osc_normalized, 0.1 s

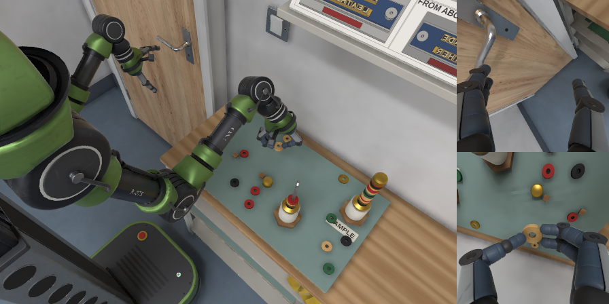R 586 -270 963, 3 -6 -100, -42 91 -6, 20, tips 0 -18 129, 12 19 131, -12 18 131. L 530 258 997, 64 10 -76, -61 -53 -59, 126, tips 0 75 145, 12 -74 147, -12 -74 147. Base. Camera 80 -552 1775, 39 39 -83, 68 -73 -2

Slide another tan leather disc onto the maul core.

[-0.067, -0.095, 0.098, 0.000, 0.000, 0.000, 0.92, 0.000, 0.000, 0.000, 0.000, 0.000, 0.000, 0.000, 0.000, 0.000, 0.000, 0.000, 0.000, 0.000, 0.000, 0.000, -1.00, 0.000, 0.000, 0.000, 0.000, 0.000, 0.000, 0.000, 0.000, 0.000, 0.000, 0.000, 0.000]
